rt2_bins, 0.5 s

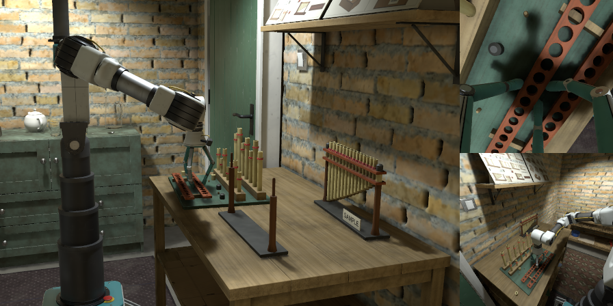R 432 -36 834, 0 0 -100, -100 3 0, 34, tips 0 -29 199, 19 12 198, -15 12 200. Base. Camera 66 -1854 1333, 26 94 -20, 96 -26 1

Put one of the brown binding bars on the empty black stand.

0 133 107 195 127 128 95 227 128 128 128 128 128 128 128 128 128 128 128 128
